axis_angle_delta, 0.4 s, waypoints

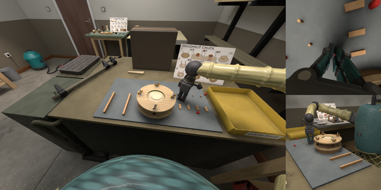R 644 -200 33, 0 1 -100, -86 51 0, 10. Camera 132 10 517, 72 10 -69, 13 -99 0

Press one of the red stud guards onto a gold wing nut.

position: 0.0 0.1 0.7; rotation: 0.03 -0.49 0.87 0.2; gripper: 0.7
